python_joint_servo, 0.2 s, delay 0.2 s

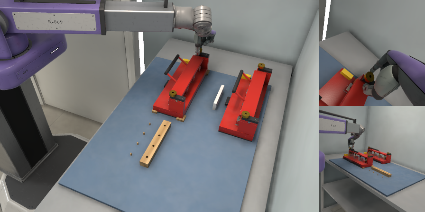R joints -31 87 209 36 -74 -73, 607 467 130, -1 0 -100, -14 99 1, 16, tips 15 22 122, 15 72 123, 7 35 82, -9 30 75, -18 32 65. Torso joints 668. Base. Camera 944 -554 820, -33 64 -69, 89 46 0
arm.servo_j([-0.544, 1.517, 0.209, 0.623, -1.293, -1.272])
arm.gripper.move(0.016)
arm.move_thumb(0.015, 0.022, 0.122)
arm.move_index(0.015, 0.072, 0.123)
arm.move_middle(0.007, 0.035, 0.082)
arm.move_ring(-0.009, 0.030, 0.075)
arm.move_little(-0.018, 0.032, 0.065)
torso.move(0.668)
base.move(0.000, 0.000, 0.000)

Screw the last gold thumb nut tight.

arm.servo_j([-0.547, 1.517, 0.207, 0.618, -1.282, -1.252])
arm.gripper.move(0.000)
arm.move_thumb(0.015, 0.036, 0.119)
arm.move_index(0.016, 0.057, 0.121)
arm.move_middle(0.006, 0.035, 0.085)
arm.move_ring(-0.009, 0.031, 0.077)
arm.move_little(-0.017, 0.032, 0.069)
